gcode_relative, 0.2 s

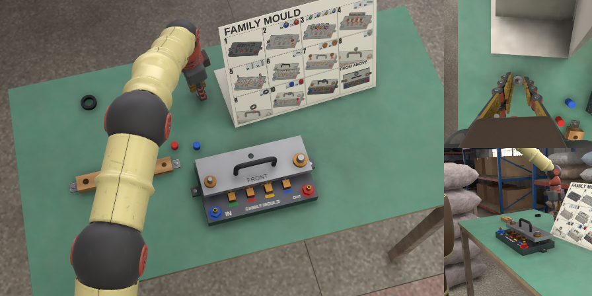R 588 -546 41, -2 -13 -99, -99 17 0, 24. Base. Camera -99 -149 1433, 33 -23 -91, -56 -83 1

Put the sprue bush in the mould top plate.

G91 G1 X-0.4 Y0.9 Z28.6 A0.0 B0.1 C0.3 S15.8
